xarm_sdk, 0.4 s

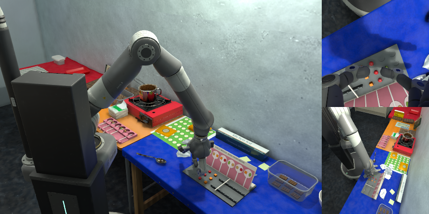R 225 -456 64, 4 2 -100, 92 40 4, 21, tips 0 -24 158, 30 124 157, 0 21 160, -30 122 159. Base. Camera -798 -481 917, 87 17 -46, 19 -98 -1
arm.set_servo_cartesian([225.4, -455.8, 64.0, 177.5, -0.4, 113.4])
arm.set_gripper_position(119)
arm.move_thumb(0.0, -23.7, 158.0)
arm.move_index(30.3, 124.4, 156.9)
arm.move_middle(0.0, 20.9, 160.3)
arm.move_ring(-30.3, 122.2, 159.3)
base.move(0.0, 0.0, 0.0)

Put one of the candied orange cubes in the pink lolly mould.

arm.set_servo_cartesian([199.2, -498.1, 38.1, 178.2, 0.3, 111.7])
arm.set_gripper_position(121)
arm.move_thumb(0.0, -23.9, 158.2)
arm.move_index(30.3, 123.8, 157.4)
arm.move_middle(0.0, 21.1, 160.2)
arm.move_ring(-30.3, 125.3, 156.3)
base.move(0.0, -0.1, 0.0)
